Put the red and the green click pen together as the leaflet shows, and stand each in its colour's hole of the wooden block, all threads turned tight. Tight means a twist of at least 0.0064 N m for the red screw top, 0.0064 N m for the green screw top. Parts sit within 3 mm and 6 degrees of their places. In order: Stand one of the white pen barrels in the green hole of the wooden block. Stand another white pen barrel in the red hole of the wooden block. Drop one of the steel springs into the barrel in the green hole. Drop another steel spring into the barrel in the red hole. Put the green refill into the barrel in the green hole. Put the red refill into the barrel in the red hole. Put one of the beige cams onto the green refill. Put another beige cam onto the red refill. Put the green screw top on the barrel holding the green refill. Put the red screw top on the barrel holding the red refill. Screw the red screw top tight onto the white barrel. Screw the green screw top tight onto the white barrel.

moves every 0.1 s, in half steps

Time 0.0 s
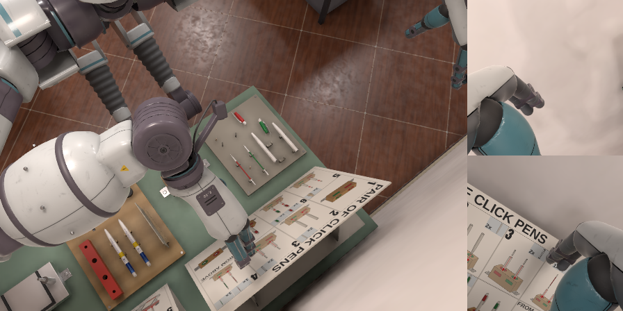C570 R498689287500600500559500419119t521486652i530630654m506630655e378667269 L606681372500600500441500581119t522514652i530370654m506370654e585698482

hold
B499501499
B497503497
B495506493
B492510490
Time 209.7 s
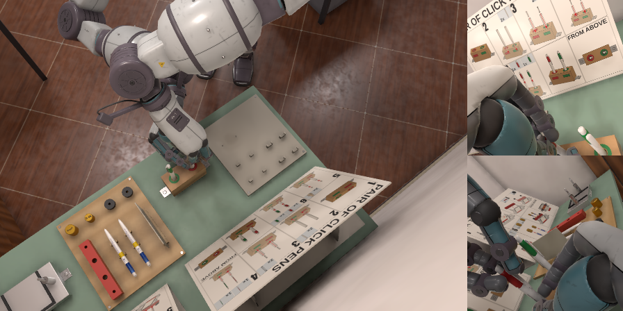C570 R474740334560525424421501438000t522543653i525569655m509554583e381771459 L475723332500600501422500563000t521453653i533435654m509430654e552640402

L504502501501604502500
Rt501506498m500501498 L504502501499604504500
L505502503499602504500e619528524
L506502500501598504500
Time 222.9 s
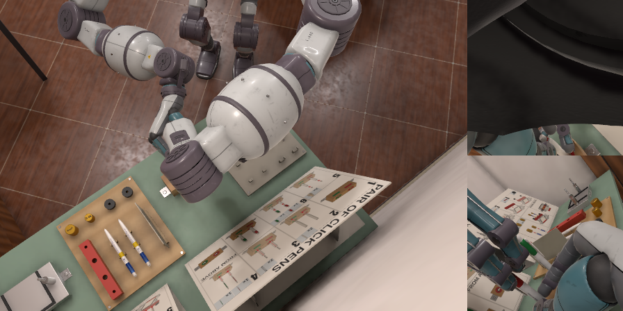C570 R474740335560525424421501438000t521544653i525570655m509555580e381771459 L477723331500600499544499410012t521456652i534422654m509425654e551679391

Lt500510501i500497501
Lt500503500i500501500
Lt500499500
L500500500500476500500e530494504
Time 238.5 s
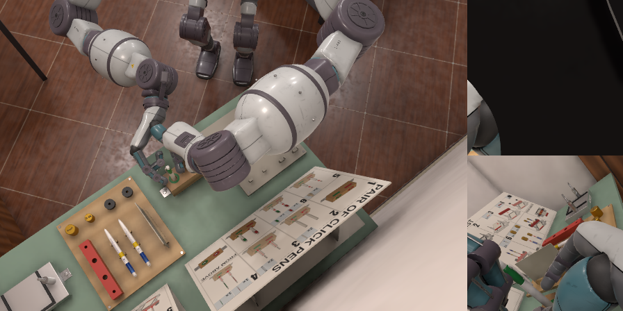C570 R464740326560525424421501438013t522535653i523582655m509554593e376767459 L477724330500600500579500439029t522463653i533408654m509419654e565690393

L501490502i500505500m500500501
L499472502i500504500
L499456502500494500500i500504500m500501500
L497448503502484499500
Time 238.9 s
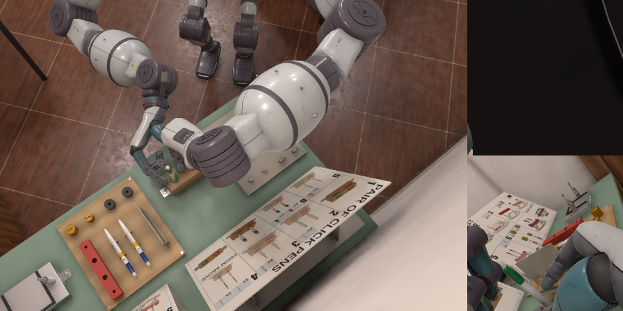C570 R464740326560525424421501438013t522535653i523582655m509554593e376767459 L477718330500600500580500440027t522464653i533413654m509419655e565688393

L496458501502462499500i500503500e536482510
L493480498500432500500i500503500e570488517
L493496496500412500500i500503500e586494523
L493502496499408502500i500503500
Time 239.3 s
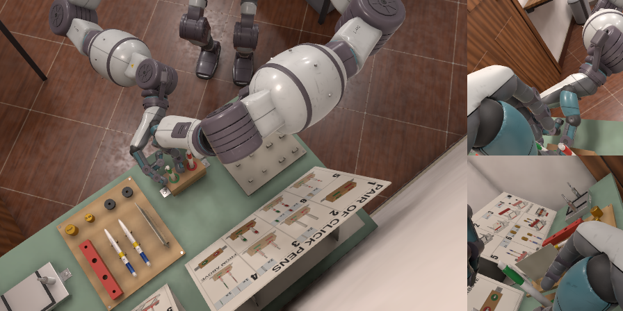C570 R464740326560525424421501438013t522535653i523582655m509554593e376767459 L476713330502600501598498482025t522464653i533417654m509420654e577684396

L490502495499410502500i500503500e577482530
L490500495499414502500e560466527
L491500496497418503500
L493502496496422501500
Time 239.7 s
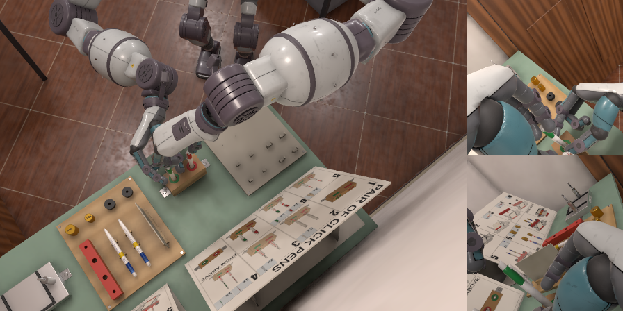C570 R464740326560525424421501438013t522535653i523582655m509554593e376766459 L474713329501600501589499545024t522464653i533420654m509420654e589678401

L493502496498422501500
L492500494498422501500
L490502495496420501500
L490502495498416499500
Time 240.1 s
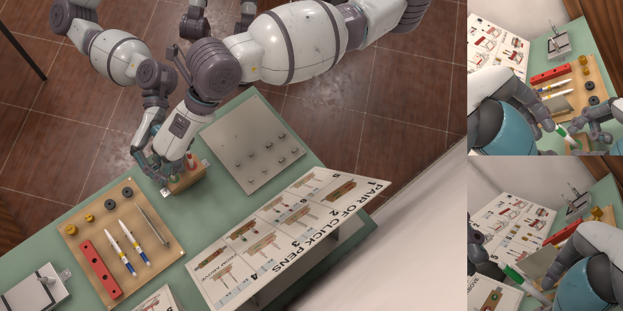C570 R464740326560525424421501438013t522535653i523582655m509554593e376767459 L472713328499600501549499587024t522464653i533420654m509420654e588671401

L490500495498410499500
L488500493498404499500
L488502493499404496500e406470477
L488500493499404496500e394470478
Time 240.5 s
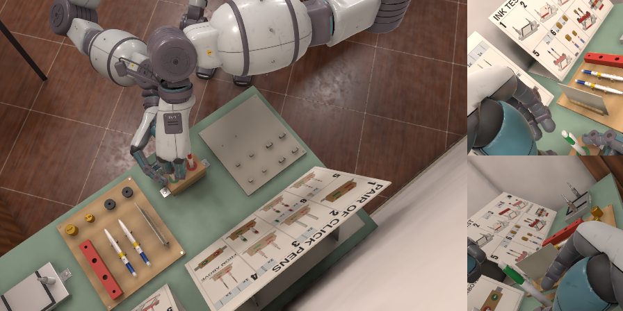C570 R464740326560525424421501439013t522535653i523582655m509554593e376767459 L470713326498600501481498598024t522464653i533420654m509420654e573666397

L488500493498404494500e386478481
L488502493500404494500e378466489
L488500495501404496500e370430504
L490500495501402496500e367430513
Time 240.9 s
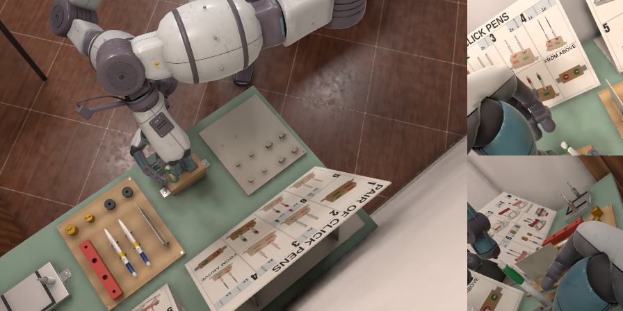C570 R464741326560525424421501439013t521535653i523582655m509554593e376767459 L468714325498600501421498561024t522464653i533420654m509420654e548657395

L490492493499402496500e365450516
L490500495499406496500e371480514
L491506492501414496500e378496516
L491508492501422496500e380496524
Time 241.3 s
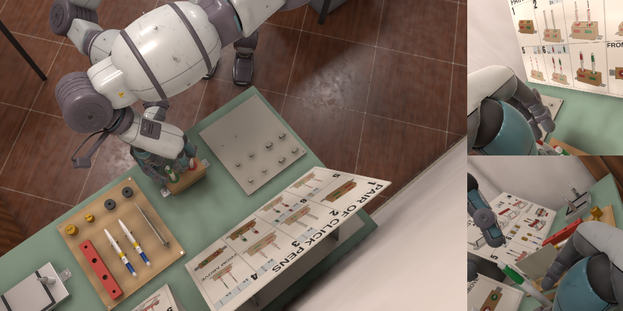C570 R464740326560525424421501439013t522535653i523582655m509554593e376767459 L466714324499600500400499496024t522464653i533420654m509420654e522651398

L493520496499434498500e398504521
L496534499499448498500e425522513
L499540498500466500500e453526503
L499536498500478500500e475526499
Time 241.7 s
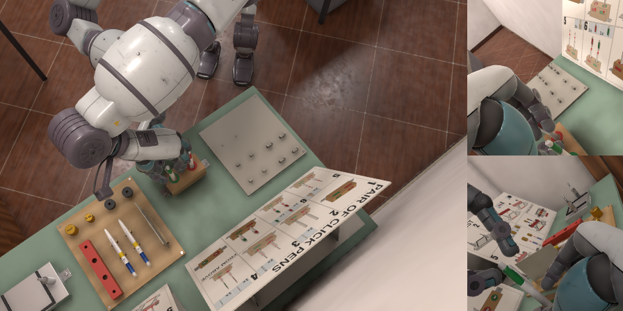C570 R464740326560525424421501439013t522535653i523582655m509554593e376767459 L464720323500600499410499457024t522464653i533420654m509420654e506654401

L502520499e489516497
Re500500500 Le498506499
L500500500500500500500
L500496500
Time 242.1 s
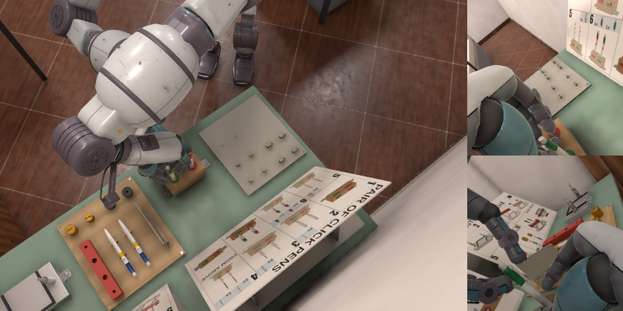C570 R463740326560524424421500439013t522535653i523582655m509554593e376767459 L465722323500600499412499453024t522464653i533420654m509420654e504656401

Rt500501500i500499500 Li500499500m500501500
Rt500504500i500495500 Lt500496500i500503500m500504500
Rt500505500 Lm500505500
Ri501495500 Lt500496500m500505500
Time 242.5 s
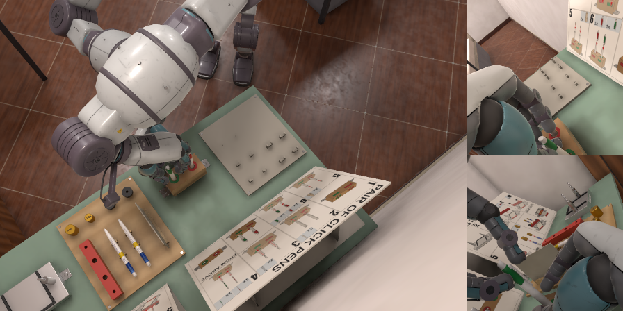C570 R464740326560525424421501438008t522537653i523578655m509554593e376767459 L465723323500600499412499453019t522461653i533422654m509423654e504656401

Rt500504500i501495500 Lt500496500i500503500m500505500
Rt500504500i501495500 Lt500496500i500503500m500505500
Ri500495500 Li500503500m500505500
Rt499504500i500495500 Lt499496500i500503500m500505500
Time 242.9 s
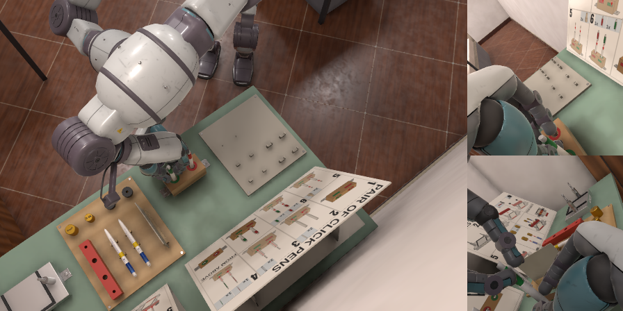C570 R464740326560525424421501438001t522542653i524573655m509554593e376767459 L465723323500600499412499453010t522457653i533425654m509429654e504656401

Rt499504500i500495500 Lt499496500i500503500m500505500
Rt500504500 Li500504500m500505500
Rt501502499i501496499 Lt500496500i500504500
Rt501505498i501493497m500500496 Lt501498499i500500499m500501499
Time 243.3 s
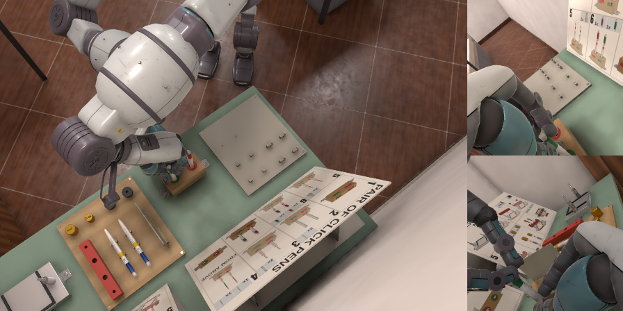C570 R464740326560525424421501439000t521544654i524570656m509554593e376767459 L465723323500600499412499453003t521455654i534428655m509434655e504656401

Lt501494498i500501499m500501498
Rt500508498i501492498
Rm500500496 L500500500500502500500t500494498i499503499m499503499
Rm500500496 L501502502502536499500e534480496
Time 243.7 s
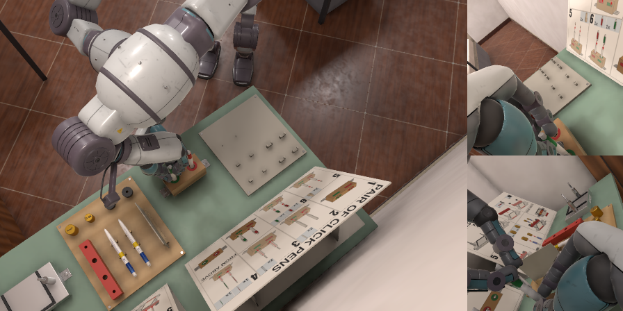C570 R464740326560525424421501438000t521544653i524569655m509554588e376767459 L465723323500600499412499453002t522453653i534427654m509433654e505656401

Rt501507498m500500496 L501502502500578500500e573454492
Rm500500496 L501500504498598501500m500502499
L502500506500604500500e606448499
Rm500500496 L501500504501606502500e624474491
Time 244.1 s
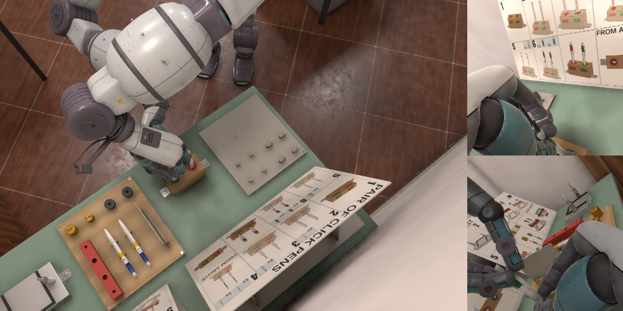C570 R464740326560525424421501438000t521544653i524569656m509555583e376767459 L464723324501600500402501518000t521452652i533428654m509435654e522646400

L502502501501606502500e633500487
L504500501499606502500
L503500503499604504500
L503500503501604504500
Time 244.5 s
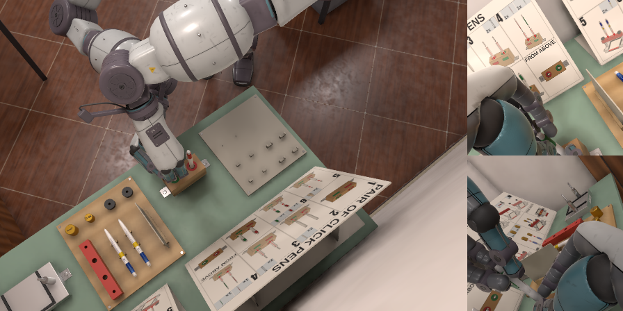C570 R463740326560525424421501438000t521545653i524569656m509555580e376767459 L465723324501600500443500583000t521452652i533428654m509435654e549645399

L504500501501606504500e622516511
L506500500499602504500
L504500501499596504500e599534511
L504500499501588504500
